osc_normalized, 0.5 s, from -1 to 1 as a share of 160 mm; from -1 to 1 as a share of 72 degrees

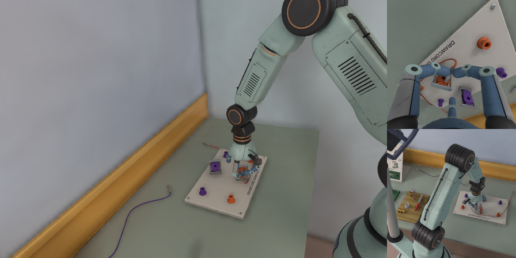R 413 31 870, 0 -1 -100, 71 70 0, 61, tips 0 -12 131, 6 8 131, -80 49 137. Base. Camera -76 570 1460, 72 -51 -47, -62 -78 -10

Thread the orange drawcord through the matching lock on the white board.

[-0.014, -0.004, -0.093, 0.000, 0.000, 0.000, 0.15, 0.000, 0.000, 0.000, 0.000, 0.000, 0.000, 0.000, 0.000, 0.000, 0.000, 0.000, 0.000]
